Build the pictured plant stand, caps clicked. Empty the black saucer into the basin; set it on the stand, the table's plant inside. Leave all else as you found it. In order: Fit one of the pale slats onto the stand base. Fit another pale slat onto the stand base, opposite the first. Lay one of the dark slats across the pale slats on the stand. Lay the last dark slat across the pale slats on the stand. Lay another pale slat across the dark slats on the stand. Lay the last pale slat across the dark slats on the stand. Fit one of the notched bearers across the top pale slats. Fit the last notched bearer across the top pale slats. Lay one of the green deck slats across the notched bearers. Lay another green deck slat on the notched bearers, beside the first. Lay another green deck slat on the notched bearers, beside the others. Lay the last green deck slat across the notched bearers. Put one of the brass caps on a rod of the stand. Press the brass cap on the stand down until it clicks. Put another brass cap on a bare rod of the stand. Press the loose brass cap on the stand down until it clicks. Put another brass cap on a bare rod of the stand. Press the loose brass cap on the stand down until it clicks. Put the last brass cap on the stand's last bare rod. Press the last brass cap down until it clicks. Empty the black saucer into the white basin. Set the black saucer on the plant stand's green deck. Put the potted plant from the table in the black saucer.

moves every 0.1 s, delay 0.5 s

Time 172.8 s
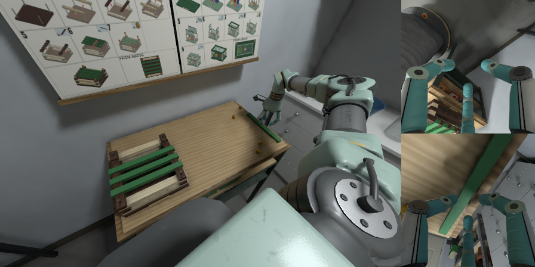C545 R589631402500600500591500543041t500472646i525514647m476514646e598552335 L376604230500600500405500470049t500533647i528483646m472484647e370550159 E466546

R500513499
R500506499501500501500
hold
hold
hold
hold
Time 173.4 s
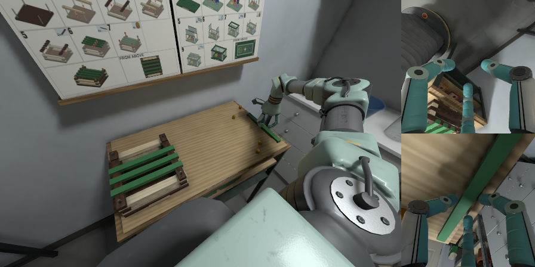C545 R588637401500600499590500543041t500472646i525514647m476514646e597554336 L376604230500600500405500470049t500533647i528483646m472484647e370550159 E466546

Rt500507500i493496500m507495500
Rt500502500i497498499m503498499
Rt500509497i487493495m513492495
Rt500517493i478487488m522487488
Rt500523489i473484483m527484483
Ri479486486m521486486
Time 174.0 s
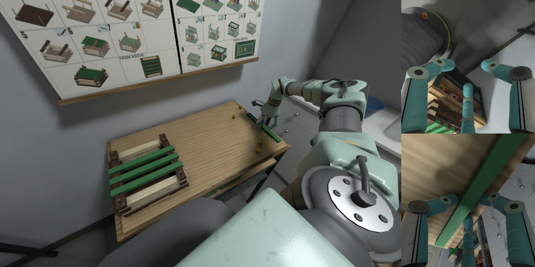C545 R588639402499600500590501543041t500472646i524514646m476515646e597555336 L376604230500600500405500470049t500533647i528483646m472484647e370550159 E466546

R500493498t500523489i485486489m515486489
R499483498
R488474494500503500500
R471470487500508500500
R454472480500513500500
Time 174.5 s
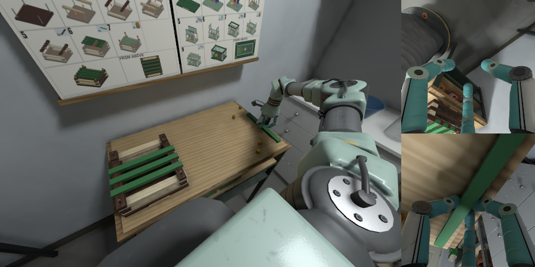C545 R588639401499600500590501543016t500477646i507510641m492510641e597555336 L376604230500600500405500470049t500533647i528483646m472484647e370550159 E466546

R443476475500516501500t500522490i488487490m512487490
R438481473500518501500
R436483472500519501500
R436484472500519501500
R436484472500519501500t500520490i489487491m511487491e486492511
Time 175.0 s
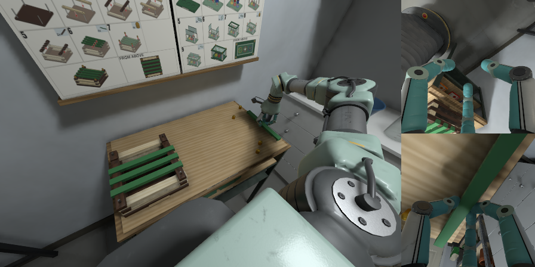C545 R585633400499600500592501540014t500477646i506510641m494510641e599553334 L376604230500600500405500470049t500533647i528483646m472484647e370550159 E466546

R437485472499519501500i490488491m510488491e482490514
R437485472499519501500t500519491i490488492m510488492
R437485472499519502500
R437484472500519502500
R437484472500518502500
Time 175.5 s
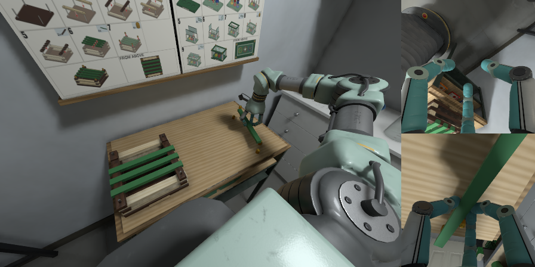C545 R560625390499600501599501516014t500477646i506510641m494510641e600550333 L376604230500600500405500470049t500533647i528483646m472484647e370549160 E466546

R437484472500518501500
R437485472500519501500
R437486473500519501500i491489492m509489492e453489522
R437488473500519501500e450492521
R436490472500519501500e446494520
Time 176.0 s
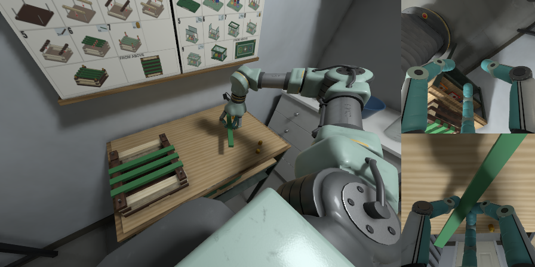C545 R533619379498600501599503489014t500477646i506510641m494510641e592547339 L377604230500600500405500470049t500533647i528483646m472484647e371550159 E466546

R436492472500519501500e443497518
R436495471500519501500
R436497472501519501500
R437498472501519501500
R436498472501519502500
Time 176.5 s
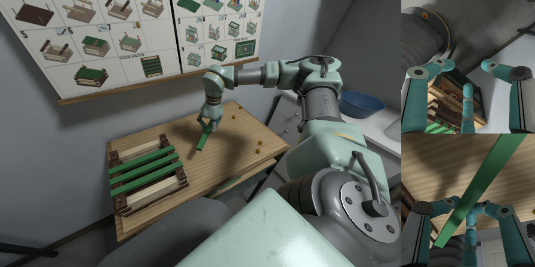C545 R507614367497600502593504463014t500477646i506510641m494510641e576543348 L377604230500600500405500470049t500533647i528483646m472484647e371550159 E466546

R437498472500519502500
R436499472500519502500
R437499472501519501500
R438499473501519501500
R441499474501518501500
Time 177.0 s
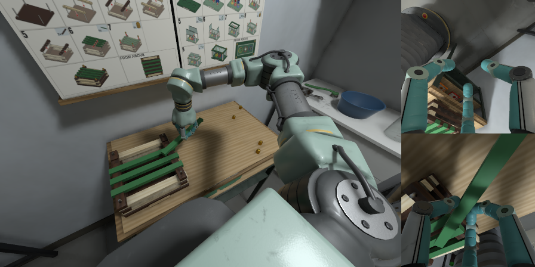C545 R480612356497600504579504439014t500477646i506510641m494510641e551542354 L377604230500600500405500470049t500533647i528483646m472484647e371550159 E466546

R452501479500515501500
R468507485500510501500
R484509492
R495507497
hold
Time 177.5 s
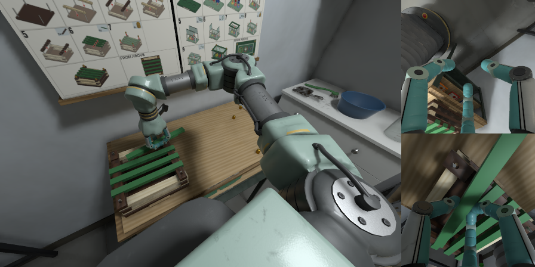C545 R452612345497600505560506420014t500477646i506510641m494510641e523544353 L377604230500600500405500470049t500533647i528483646m472484647e371550159 E466546

hold
R501499499
hold
hold
hold
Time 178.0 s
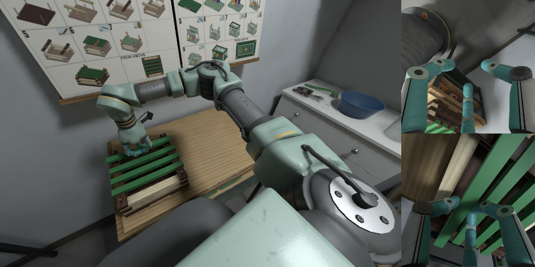C545 R439615339497600506548507412014t500477646i506510641m494510641e509547349 L377604230500600500405500470049t500533647i528483646m472484647e372550160 E466546

R503499500
R504499501
hold
hold
hold
